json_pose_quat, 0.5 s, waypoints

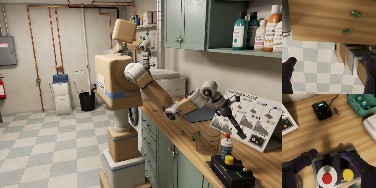R 368 -682 221, 51 -34 -79, -55 -83 0, 45, tips 0 -31 146, 0 31 147. L 366 367 275, 0 0 -100, 0 -100 0, 126, tips 0 75 146, 0 -74 147. Base. Camera -397 -1351 642, 37 89 -26, 92 -39 -2
{"right": {"position": [0.368, -0.682, 0.221], "rotation": [0.092, 0.906, -0.273, 0.312], "gripper": 0.045, "thumb": [0.000, -0.031, 0.146], "index": [0.000, 0.031, 0.147]}, "left": {"position": [0.366, 0.367, 0.275], "rotation": [0.001, -1.000, 0.000, 0.001], "gripper": 0.126, "thumb": [0.000, 0.075, 0.146], "index": [0.000, -0.074, 0.147]}, "base": [0.000, 0.000, 0.000]}

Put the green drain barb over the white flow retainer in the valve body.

{"right": {"position": [0.368, -0.681, 0.222], "rotation": [0.093, 0.906, -0.272, 0.312]}, "left": {"position": [0.366, 0.369, 0.275], "rotation": [0.000, -1.000, 0.000, 0.001]}, "base": [-0.002, 0.056, 0.138]}
